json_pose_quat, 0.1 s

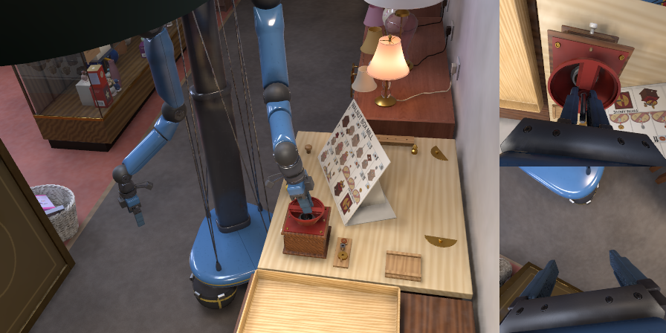R 133 -449 726, 0 0 -100, 98 22 0, 94. L 629 110 971, 14 23 -96, -84 55 0, 19. Base. Camera 1761 -362 2111, -76 20 -61, 33 94 -10
{"right": {"position": [0.133, -0.449, 0.726], "rotation": [0.001, 0.624, 0.781, -0.002], "gripper": 0.094}, "left": {"position": [0.629, 0.110, 0.971], "rotation": [0.119, -0.470, 0.872, 0.067], "gripper": 0.019}, "base": [0.000, 0.000, 0.000]}

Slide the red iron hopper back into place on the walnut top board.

{"right": {"position": [0.132, -0.449, 0.726], "rotation": [0.001, 0.624, 0.781, -0.001]}, "left": {"position": [0.628, 0.109, 0.973], "rotation": [0.120, -0.472, 0.871, 0.067], "gripper": 0.000}}
